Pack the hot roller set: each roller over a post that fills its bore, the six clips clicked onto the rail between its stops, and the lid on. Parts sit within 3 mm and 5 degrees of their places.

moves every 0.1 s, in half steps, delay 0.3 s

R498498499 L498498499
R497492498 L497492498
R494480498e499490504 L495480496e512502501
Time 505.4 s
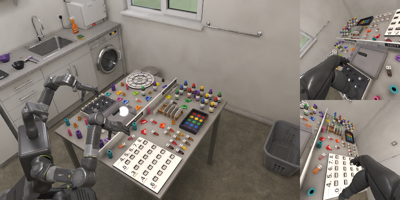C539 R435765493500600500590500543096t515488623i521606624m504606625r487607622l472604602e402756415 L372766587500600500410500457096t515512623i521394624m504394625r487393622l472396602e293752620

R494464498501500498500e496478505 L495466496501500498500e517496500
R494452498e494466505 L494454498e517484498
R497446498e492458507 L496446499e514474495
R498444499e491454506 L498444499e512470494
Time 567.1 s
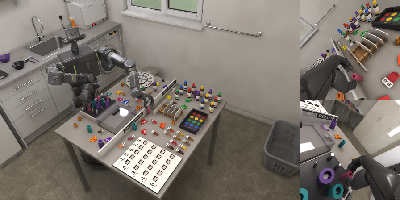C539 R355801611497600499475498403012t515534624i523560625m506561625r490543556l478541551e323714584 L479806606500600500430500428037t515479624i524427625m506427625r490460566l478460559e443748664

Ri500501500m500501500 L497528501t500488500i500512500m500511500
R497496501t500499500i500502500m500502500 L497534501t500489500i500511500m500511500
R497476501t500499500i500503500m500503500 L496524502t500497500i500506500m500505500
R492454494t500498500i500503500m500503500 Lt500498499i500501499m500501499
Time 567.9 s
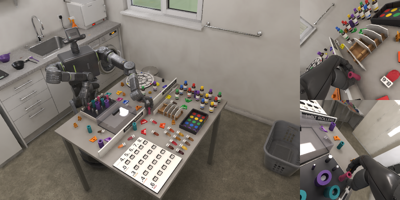C539 R354795609497600499476498403023t515527625i523565625m506566625r490543557l478541551e317709583 L479812606500600500430500428013t515468624i524440625m506439625r490460565l478460559e442752663

R423484425500488500500t500499500r500500504l500500503 L497470501i499509497r500500497l500500498
R425486426498488499500r500500502l500500502 L499442502l500500498
R426490424498488499500r500500502l500500502 L496414502r500500497l500499498
R425490426498488499500e334560522 L489400502500502500500e510446507
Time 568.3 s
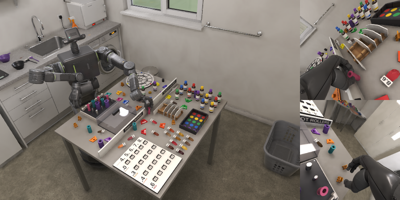C539 R339789593497600500484499401028t515525624i524568626m506568625r490541563l479540557e287707578 L478811605500600500430500429011t515466623i524440625m506440624r490460562l479460556e442751663

R425492426500488500500e335586534 L462402503500508500500r500499497l500499498e510438514
R424494428500488500500r500499501e351604547 L430418503500514500500e510436517
R421496424498488499500e366600563 L407440504500520500500e509432518
R421496424498490499500e389584572 L396462506500522500500r500499499l500499498e501434513
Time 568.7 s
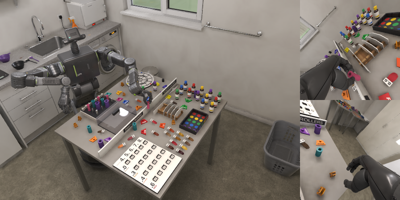C539 R325788580499600500492500400029t515525624i524568626m506569625r490541565l479540559e261713581 L477794605500600500429500429010t515466623i524441625m506441624r490460559l479459554e444744665

R425496426498488499500 L389478506502522501500e489436502
R428496428500488500500 L386488506502522501500e477430494
R431496431499488502500 L385494505501524503500r500499499e470434487
R437498437498490499500 L385498505501524503500e471456482
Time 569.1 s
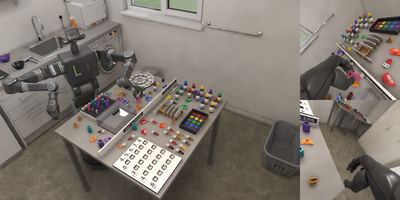C539 R307788562500600500501500400029t515525624i524568626m506569625r490540566l479540559e228737597 L454783606501600500419501442010t515466623i524441625m506441624r490459557l478458551e445727668

R451498451498492499500 L389500506501524503500e473480476
R463498465497494501500 L389504506500524500500r499499499e472490473
R481496482 L389506506500524500500e465492466
L387508505501524503500e458498459
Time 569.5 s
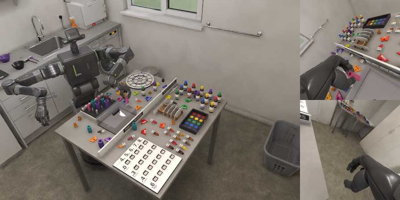C539 R294788548500600500508500400029t515525624i524568626m506569625r490540566l479540559e220745607 L430783606500600500410500456010t515466623i524441625m506441624r490458556l478458551e439717665

R501498503500500500500 L388510503501524503500e454498458
L387512505499524502500
L392512505500522500500
L403512506502520501500
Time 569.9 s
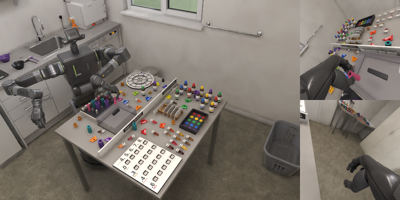C539 R291788546500600500510500400029t515525624i524568626m506569625r490540566l479540559e219747608 L407784607500600500404500473010t515466623i524441625m506441624r489457556l478458551e431716657

L422510504502516501500
L444508503499512502500
L469504503499508502500
hold
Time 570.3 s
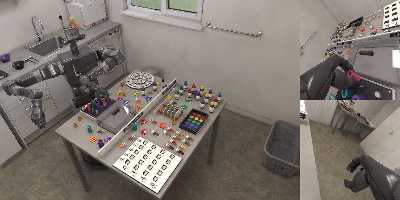C539 R291788546500600500510500400029t515525624i524568626m506569625r490540566l479540559e219747608 L386787608501600501401501487010t515466623i524441625m506441624r489457556l478458551e421718649

hold
hold
hold
hold
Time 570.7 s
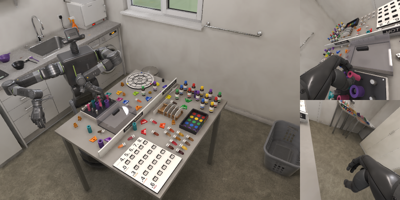C539 R291788546500600500510500400029t515525624i524568626m506569625r490540566l479540559e219747608 L382788608500600500400500490010t515466623i524441625m506441624r489457556l478458551e419718648

R502498501
R504498501 L504500501
hold
hold
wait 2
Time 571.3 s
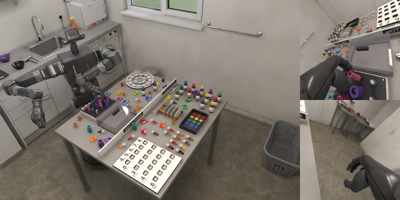C539 R292788546500600500510500400029t515525624i524568626m506569625r490540566l479540559e220746608 L382788608500600500400500490010t515466623i524441625m506441624r489457556l478458551e419718648

L500502507499500494500
L500506510500500490500e488512489
L500514510501500491500e492526487
L501524506e498534489
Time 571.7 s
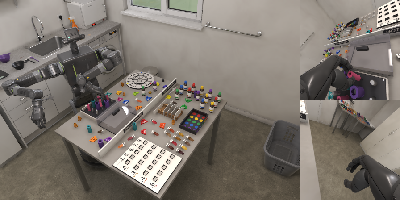C539 R292788546500600500510500400029t515525624i524568626m506569625r490540566l479540559e220746608 L383788608501600500401501490010t515466623i524441625m506441624r489457556l478458551e418718647

L502536501e502546490
L503540499e507560490
L502538501e509564494
L502534501e502552494
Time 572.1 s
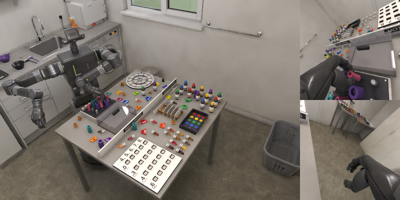C539 R292788546500600500510500400029t515525624i524568626m506569625r490540566l479540559e220747608 L383793609505600501401505490010t515466623i524441625m506441624r489457556l478458551e418725645

L501526503t500487496i498509497e502538497
L501514503e501518498
Re499502502 Le497506498
hold
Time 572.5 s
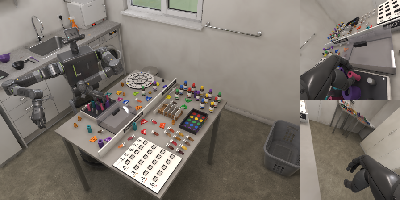C539 R292788546500600500510500400029t515525624i524568626m506569625r490540566l479540559e220746608 L383800609505600501401505490010t515466623i524441625m506441624r489457556l478458551e420736644

hold
hold
hold
L501500503t501493498i499504499m500503499
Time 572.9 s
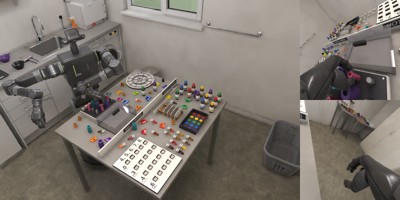C539 R292787546500600500510500400029t515525624i524568626m506569625r490540566l479540559e220746608 L383801609505600501401505490010t514467624i524442625m506441624r489457556l478458551e420736644

Lt501500500i500501500m500501500
Lt500501500i500499500m500499500
L501496503t500502500i500499500m500498500
L502478501t499502500i500498500m500498500
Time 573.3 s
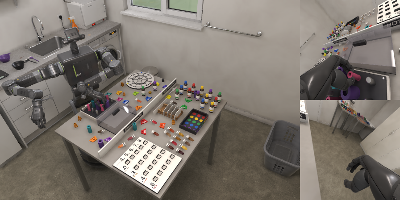C539 R292788546500600500510500400029t515525624i524568626m506569625r490540566l479540559e220746608 L383802609505600501401505490012t514467624i524441625m506440625r489457556l478458551e420736644

L505456503500502500500t500503500i500497500m500497500e502466504
L520444514499510502500t500505500i500493500m500494500r500500503l500501503e518436520
L536446525499520502500t501505500r500501503e531414536
L549458534501526503500t501503500r500502507l501502506e536406549
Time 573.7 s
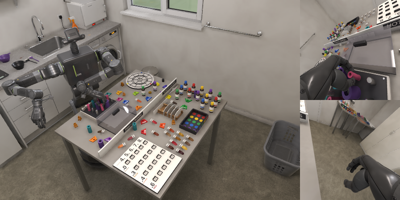C539 R292788546500600500510500400029t515525624i524568626m506569625r490540566l479540559e220746608 L383797609505600501401505491017t514470624i524438625m506438625r489457556l478458551e420733645

L554472538501530503500m501498500r500501504l501501503e542418558
L554484538501530503500e548446560
L554490538501532503500r500500502l500500502e556472563
L553492536501532503500e558486567
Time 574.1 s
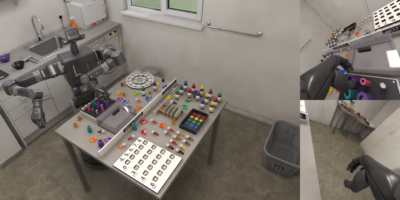C539 R292788546500600500510500400029t515525624i524568626m506569625r490540566l479540559e220746608 L392789615503600499400503508027t515474624i524432625m506433625r490459562l478460556e428716655

L554496535502530504500r500500502
L549498531501526503500r500500502l501500501
L539498527501522503500l501500501
L522498518500514500500
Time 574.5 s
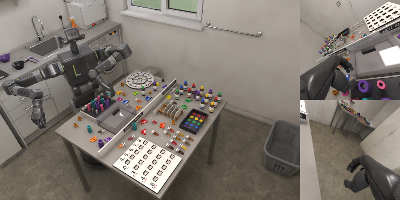C539 R292788546500600500510500400029t515525624i524568626m506569625r490540566l479540559e220746608 L401788621501600499404502528028t515475624i524432625m507432625r490459564l478460558e437712665

Lr500501501l500501501
hold
hold
hold
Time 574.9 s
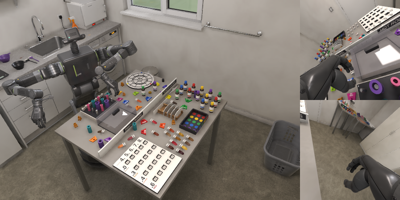C539 R292787546500600500510500400029t515525624i524568626m506569625r490540566l479540559e220747608 L408787626500600500408500540028t515475624i524432625m507432625r490459565l479460559e446712677

B500501503
L503500502 B499506511
B498512523
B496518536
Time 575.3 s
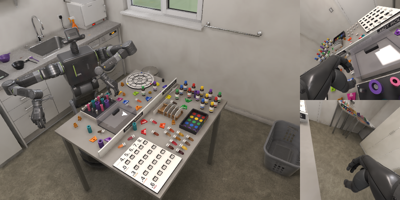C539 R292788546500600500510500401029t515525624i524568626m506569625r490540566l479540559e220747607 L408787626500600500408501540028t515475624i524432625m507432625r490460566l478461559e446712677

B495524547
B493529556
B492532564
B491535571
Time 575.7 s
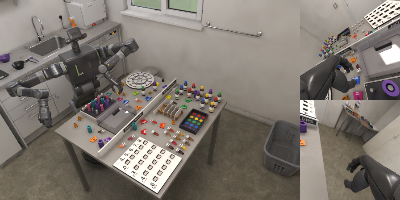C539 R307788547500600500518500402029t515525624i524568626m506569625r490540566l479540559e228746604 L416788636501600500405501532028t515475624i524432625m507432625r490460566l478461559e450712688

B491537574
B490539578
B490538577
B491538575
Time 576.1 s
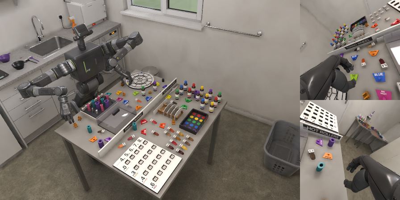C539 R350788558500600500540500408029t515525624i524568626m506569625r490540566l479540559e263746595 L436788670500600500401500510028t515475624i524432625m507432625r490460566l478461559e457712731

B492536572
B492532564
B493529558
B495524548
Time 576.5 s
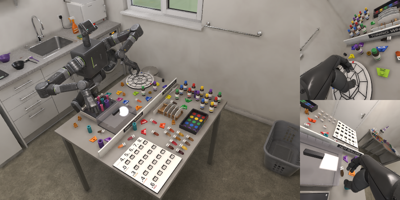C539 R385787576500600500557500418029t515525624i524568626m506569625r490540566l479540559e288746595 L447788703500600500400500490028t515475624i524432625m507432625r490460566l478461559e456712761

B496518537
B497512525
L499498498 B499507513
hold
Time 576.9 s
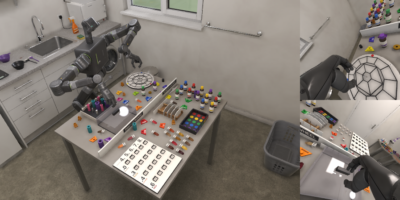C539 R411787596500600500570500428029t515525624i524568626m506569625r490540566l479540559e313747598 L451788731500600500403500474028t515475624i524432625m507432625r490460566l478461559e450712792

hold
hold
hold
hold
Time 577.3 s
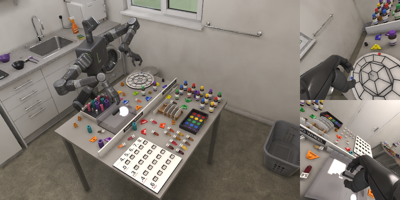C539 R415788600500600500572500431029t515525624i524568626m506569625r490540566l479540559e320747600 L451787736501600500404500471028t515475624i524432625m507432625r490460566l478461559e447712800

R497498503500502500500i500501500
R480502487500510500500t500494500i500506500m500506500
R461508469500522500500t500492500i500508500m500508500
R446514458500530500500
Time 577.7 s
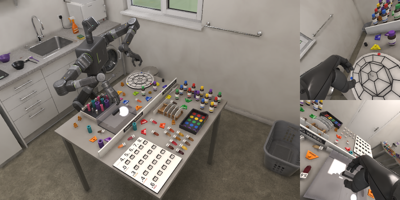C539 R415788600500600500572500431029t515525624i524568626m506569625r490540566l479540559e320747600 L451787736501600500404501471028t515475624i524432625m507432625r490460566l478461559e447712800

R436516453500536500500
R431516450500538500500e455536524
R431518450498538501500e459536525
R433518449498538501500e463530524
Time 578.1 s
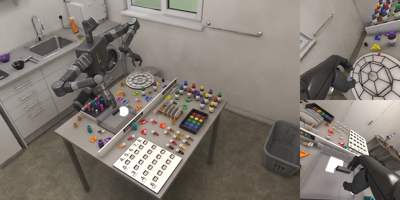C539 R407790593500600500560500420043t515518624i524576626m506576625r490540566l479540559e315750602 L451787736501600500404501471028t515475624i524432625m507432625r490460566l478461559e447712800

R433520449501538502500e465526524
R435518449500538500500
R434518447500538500500
R432522448501538502500
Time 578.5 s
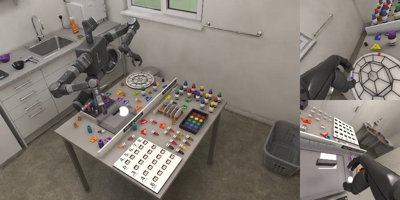C539 R392794582501600500535500406044t515517624i524576626m506577625r490540566l479540559e305757607 L451788736501600500404501471028t515475624i524432625m507432625r490460566l478461559e447712800

R433522449500538500500e478520520
R435524449498538501500e484518517
R440524454498534501500e487512514
R449526462499528502500e489508511
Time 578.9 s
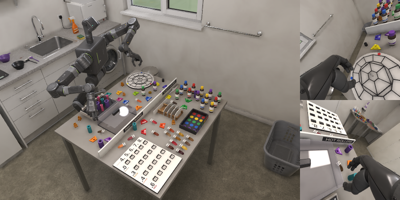C539 R378799571500600501509500400044t515517624i524576626m506577625r490540566l479540559e299761612 L451787736501600500404501471028t515475624i524432625m507432625r490460566l478461559e447712800

R464524472500520500500
R482514486500512500500
hold
hold
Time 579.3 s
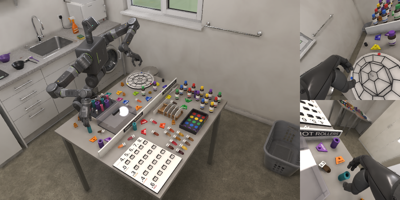C539 R365805561501600500485500401044t515517624i524576626m506577625r490540566l479540559e296764616 L451787736501600500404501471028t515475624i524432625m507432625r490460566l478461559e447712800

hold
hold
hold
R502498501
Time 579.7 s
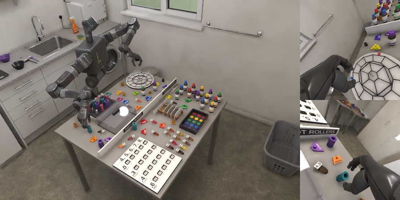C539 R365806560501600500483500402044t515517624i524576626m506577625r490540566l479540559e296764616 L451787736501600500404501471028t515475624i524432625m507432625r490460566l478461559e447712800

hold
R502498501
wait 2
R502506499t500506500i500493500m500494500
R501518498t500512500i500488500m500489500
R501530498t500512500i500486499m500488500
R502534499t500510500i500493499m500493500
R501522502t500499500i500496500m500495500
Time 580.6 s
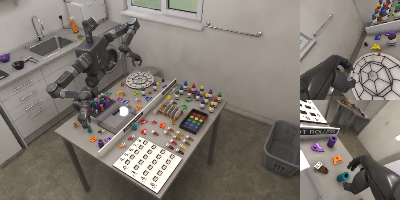C539 R365808560500600500483500401034t515522624i524570626m506571625r490540566l479540559e296764615 L451787736501600500404501471028t515475624i524432625m507432625r490460566l478461559e447712800

R501508504t501503499i500498500m500498499
Rt501509497i499495499m500495498r500501498l500500498
R501496502t501516495i499493497m500494497r500500497
R501474504t501516495r500500497l501500497e497484497
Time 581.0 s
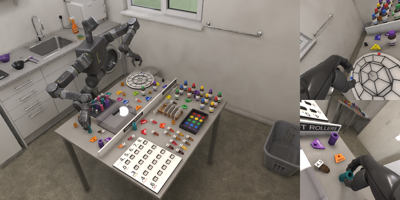C539 R365812560500600500483500401022t515527625i524563626m506565626r490540566l479540559e296764615 L451787736501600500404501471028t515475624i524432625m507432625r490460566l478461559e447712800

R501450510500504500500t501516496i499492498m500492497r500500497e500480494
R502432531500512500500t501515496r500500497l501501498e503490495
R503424551500522500500r500500497l500500498e506484490
R504430569500530500500r500500497l500500498e508462483
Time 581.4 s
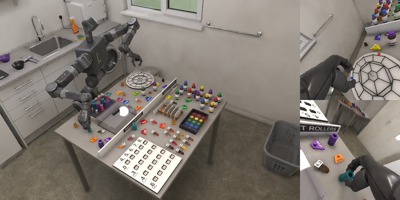C539 R365809560501600500482500402019t515530623i524562625m506565625r490540563l479540557e295763615 L451787736501600500404501471028t515475624i524432625m507432625r490460566l478461559e447712800

R502444578500534500500e513448480
R503456582501536502500r500501497l500501498e519448476
R503464582502536501500e527456476
R502474570502532501500e524446479 Le499498498
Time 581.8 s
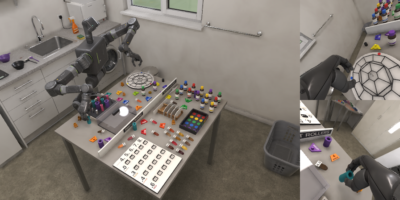C539 R365794573501600499463500407018t515530624i524562625m506564625r490540559l479540554e296755612 L451787736501600500404501471028t515475624i524432625m507432625r490460566l478461559e447712800

R503478557500528500500r499501499l500501498e521428484 Le499494498
R502486555501524502500e521420486
R503486557502524499500e526428489
R503490559502526499500r500501499e532438489
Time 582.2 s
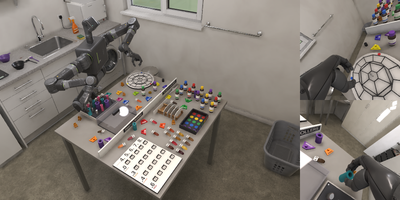C539 R365789586501600499445500417018t515530624i524562625m506564625r491541557l479541552e300748609 L451787736501600500404501471028t515475624i524432625m507432625r490460566l478461559e447712800

R503494557502526499500e535448491
R501504551501522502500e530466490
R501508541501518502500e522482490
R500504523e513492494
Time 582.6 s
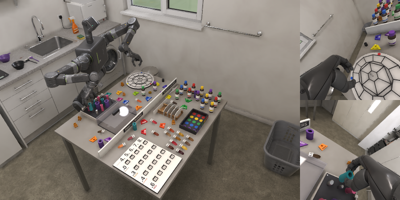C539 R365787597501600499431500428018t515530624i524562625m506564625r490542556l478542551e305733607 L451787736501600500404501471028t515475624i524432625m507432625r490460566l478461559e447712800

hold
hold
hold
R504500499
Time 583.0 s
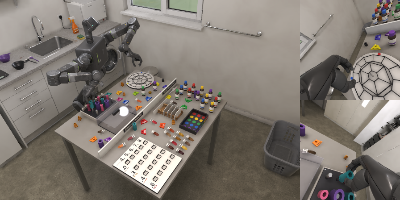C539 R365788604500600499424499435018t515530624i524562625m506564625r490542556l478542551e310728605 L451787736501600500404501471028t515475624i524432625m507432625r490460566l478461559e447712800

R504504499497500503500e512496497
R504514499e514492496
R502522499e510492497
R500532500e512492499
R501538502e514492496
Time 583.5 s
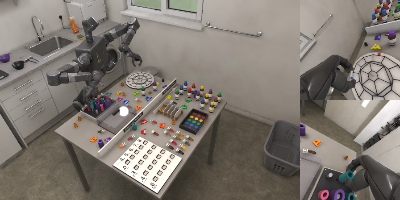C539 R365789604499600498424498435018t515530624i524562625m506564625r490542556l478542551e312727604 L451787736501600500404501471028t515475624i524432625m507432625r490460566l478461559e447712800

R501540502e515494496
R502534501e511500495
R502522501e507506496
R501512502e506504498
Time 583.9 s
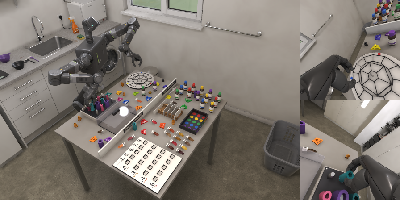C539 R365797603499600498424498435018t515530624i524562625m506564625r490542556l478542551e315726603 L451787736501600500404501471028t515475624i524432625m507432625r490460566l478461559e447712800

R501504502
hold
Rt500514496i499492497r500501500
hold
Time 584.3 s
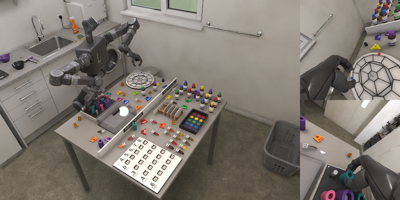C539 R365801603499600498424498435018t515530624i524562625m506564625r490542556l478542551e316727603 L451787736501600500404501471028t515475624i524432625m507432625r490460566l478461559e447712800

hold
R501498502t500507498i499496499m500496498
R501500502t501500500i500501500m500499500r500499500
Rt501499500m500501500
